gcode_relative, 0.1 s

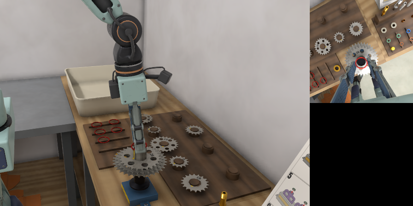R 395 -130 177, 12 -3 -99, -20 -98 1, 41. Base. Camera 171 -753 574, 36 84 -41, 93 -38 3

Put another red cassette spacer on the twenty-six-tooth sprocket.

G91 G1 X0.7 Y-0.4 Z-1.9 A-0.1 B-0.5 C0.0 S33.0
